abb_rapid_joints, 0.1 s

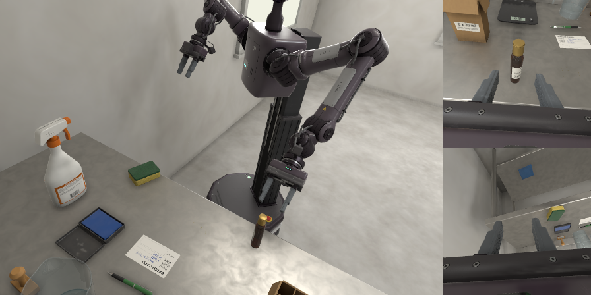R joints 133 24 -100 120 -60 6 163, 438 51 241, 45 34 -83, -53 85 6, 44. L joints 41 138 -97 122 17 -22 -65, 269 687 113, 62 62 -48, 71 -71 0, 56. Torso joints 725. Camera 600 1170 699, -25 -77 -59, -97 24 10
T_ROB_R: MoveAbsJ [132.6,24.2,-100.2,120.4,-59.9,6.2,162.7], vmax, fine, tool0;
T_ROB_R: g_MoveTo 43.8;
T_ROB_L: MoveAbsJ [41.3,138.3,-97.4,122.4,17.0,-21.6,-65.3], vmax, fine, tool0;
T_ROB_L: g_MoveTo 55.5;
Set_torso [724.8];

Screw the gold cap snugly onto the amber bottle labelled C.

T_ROB_R: MoveAbsJ [132.6,24.1,-100.2,120.4,-59.9,6.1,162.7], vmax, fine, tool0;
T_ROB_L: MoveAbsJ [39.5,143.8,-90.0,123.9,4.6,-15.3,-58.0], vmax, fine, tool0;
